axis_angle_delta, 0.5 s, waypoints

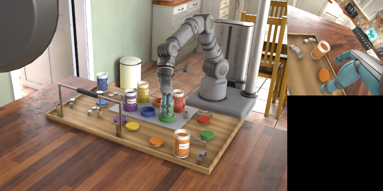R 580 -6 144, -1 0 -100, 92 39 -1, 67, tips 12 -1 105, 20 79 106, 6 79 105. Base. Camera 1581 474 705, -78 -46 -42, -51 86 2

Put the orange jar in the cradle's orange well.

position: 6.6 9.7 -2.2; rotation: -0.06 -0.18 -0.98 2.9; gripper: 6.8; index: 0.0 0.0 0.0; middle: 0.0 0.0 0.0
base: 0.0 0.0 0.0
